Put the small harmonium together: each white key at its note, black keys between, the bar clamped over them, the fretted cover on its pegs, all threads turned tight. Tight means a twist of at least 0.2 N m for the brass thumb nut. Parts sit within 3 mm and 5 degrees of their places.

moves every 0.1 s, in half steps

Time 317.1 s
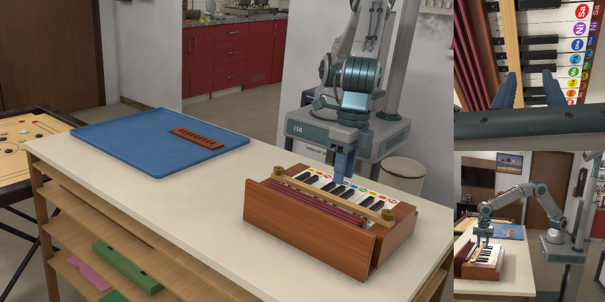C524 R569608463501600500561500579035e594514539

R426500602502466501500
R426500602502466501500
R427500605502464501500
R427500605502464501500
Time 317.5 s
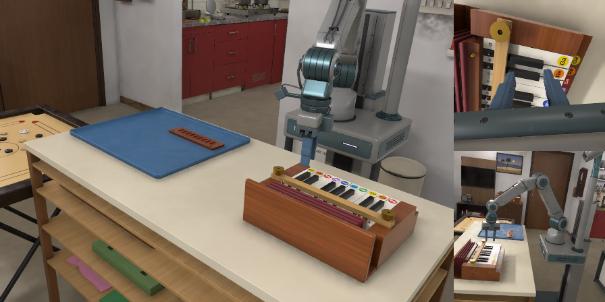C524 R553608486500600500538500592038e586503552

R425500604502466501500
R426502602503466499500
R428506603503464499500
R428512603500464500500
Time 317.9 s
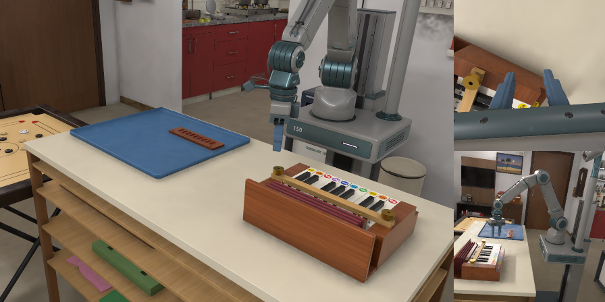C524 R538609505500600500516500599038e577496563

R427516601500466500500
R427518601502466501500
R427522601502466501500
R428522603502466501500
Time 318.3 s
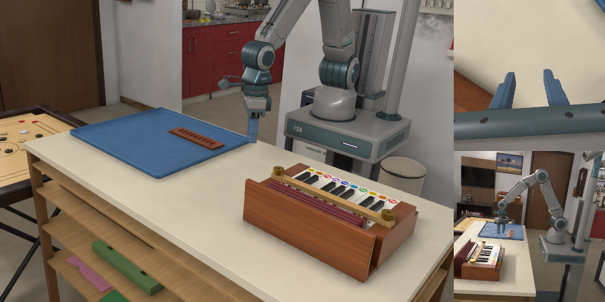C524 R520614530501600500487500599038e569494572

R428522603502466501500
R427522601502464501500
R427522601502464501500
R427522601502466501500
